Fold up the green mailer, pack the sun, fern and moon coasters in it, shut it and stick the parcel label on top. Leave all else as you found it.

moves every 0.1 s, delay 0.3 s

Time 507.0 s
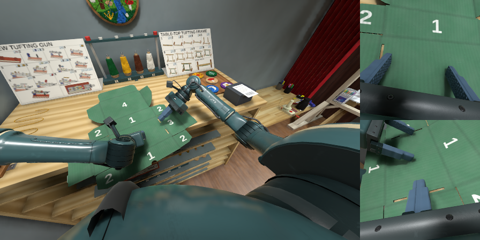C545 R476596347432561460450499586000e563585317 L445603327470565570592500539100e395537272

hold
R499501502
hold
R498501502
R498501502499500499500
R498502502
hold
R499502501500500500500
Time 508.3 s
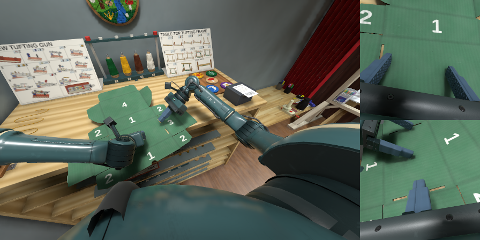C545 R475596347432561460449500586000e562585317 L445603327470565570592500539100e395537272

R493484512491500514500
R492485514492501514500
R490487517493501511500
R489489520495500507500
R487492520497500504500
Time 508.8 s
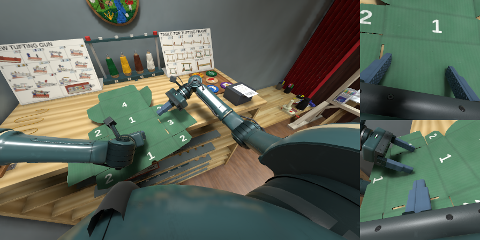C545 R473587351420538453449500586000e558585317 L445603327470565570592500539100e395537272

R488496519499500502500 L499520496494500497500
R489500518499500501500 L498520497489500495500
R490502517 L498519497484500493500
R491504515 L498517497481500491500
R495504515 L499516497480500491500
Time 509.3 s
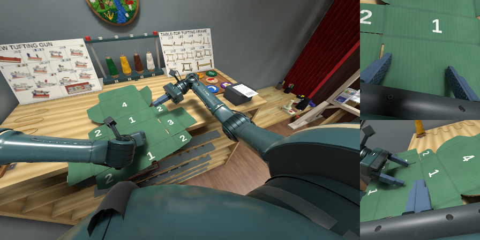C545 R467583361418529451449500586000e548579322 L445603327471567568592501539100e394536271

R512504521 L499515497481500492500
R532503526501501499500 L499514497482500492500
R544502528504501494500 L499514497482500492500
R544501524508501489500 L499513497483500493500
R538500511509500487500 L499513497485500494500
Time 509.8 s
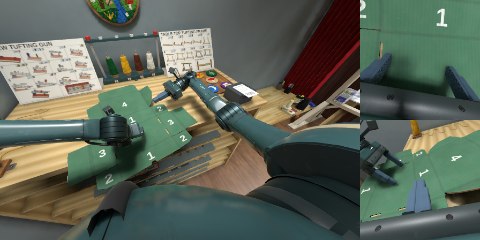C545 R472584370418529452449500586000e544570327 L444604327480587546592500539100e392532269

R533502496509500486500 L499513497487500494500
R529502486509501486540 L499513497488500495500
R526501477510501485540e542518485 L499513497487500495500
R524500468510501484540 L499513497487500495500
R519500461511500483540 L499513497486500494500
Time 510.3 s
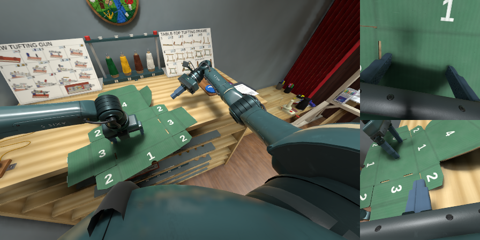C545 R491584373426554460451498587003e560568327 L444604328490597524592500539100e393532269

R514501454512500482540 L499513497485500494500
R507502450513500480540 L499512497488500495500
R501502448513501480540 L499512497
R496502448513501480540
R493503448513500480533e498486508 L499511497499500500500
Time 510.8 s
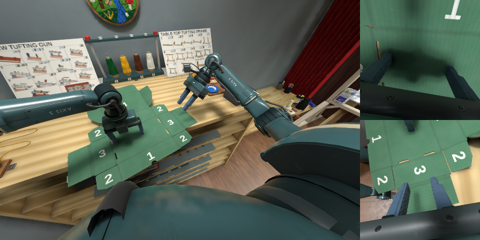C545 R501585352448582476451494587048e580572319 L444605328500600502592500539100e395535272

R486506451512500480500e485479517
R478510454512501480500e466475525
R475511463511501482500e455477525
R478510473509500486500e456477520
R485507485506500491500e468484512
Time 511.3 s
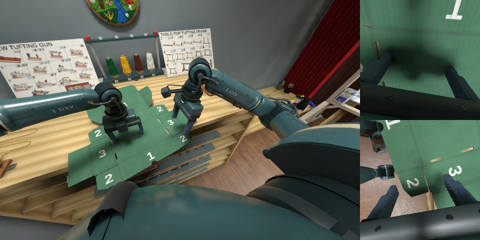C545 R495588325481598499451491586090e575564325 L444605328500600501592500539100e396535272

R493503494e486492505
Re498497501
hold
hold
R499501501
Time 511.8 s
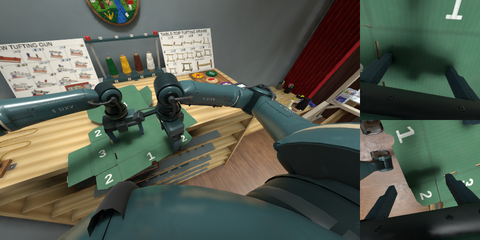C545 R489591317495599510450489586090e562557330 L444605328500600501592500539100e396535272

hold
R500501500
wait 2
R500501504499500500460
R504502519497499503460e518489499
R509502537494499506460e532487496
